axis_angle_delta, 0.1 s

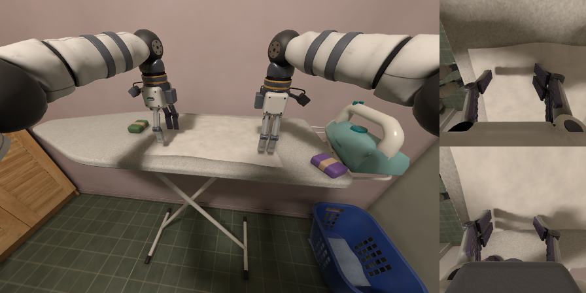R 547 -106 911, 0 1 -100, 99 -10 0, 81. L 563 209 915, -1 0 -100, 100 -7 -1, 80. Camera 153 6 1153, 82 6 -58, 7 -100 0

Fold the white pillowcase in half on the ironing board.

right position: -0.1 0.8 -0.8; rotation: 0.00 0.00 1.00 1.5
left position: 0.5 0.2 -0.9; rotation: 0.22 -0.96 0.15 0.3
